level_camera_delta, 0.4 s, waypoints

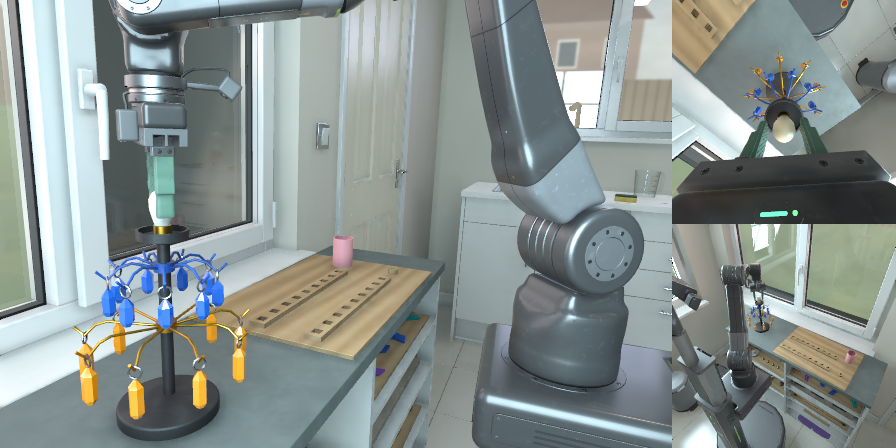R -214 96 572, 0 100 0, 48 0 -88, 46. Base. Camera 381, 1 19 98, 100 -3 0

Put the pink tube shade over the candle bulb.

R500482502500501500532 B500500500
